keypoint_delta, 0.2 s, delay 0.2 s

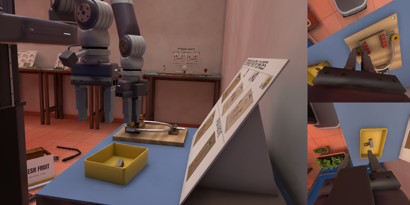R -129 144 593, 0 100 0, 98 0 -20, 54. L -64 201 806, 0 100 0, 74 0 67, 19. Base. Camera 267, 1 18 98, 100 -3 0

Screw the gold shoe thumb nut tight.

R500500500500500501500500501 L500500501490500470509500530 B500500500
